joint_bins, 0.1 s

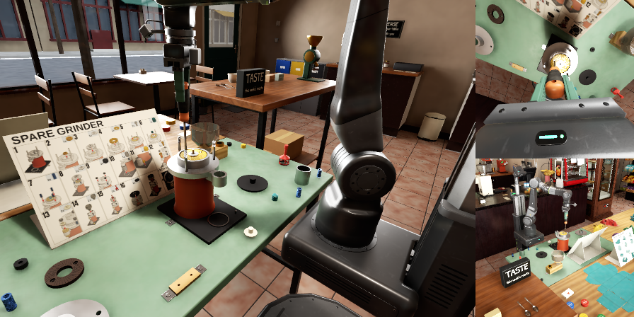R joints -31 19 75 0 86 -1, 477 180 369, 0 0 -100, 54 -84 0, 31. Torso joints 407. Base. Camera -53 606 515, 56 -71 -43, -77 -64 5

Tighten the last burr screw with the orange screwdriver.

128 128 128 128 128 84 50 128 128 128 128
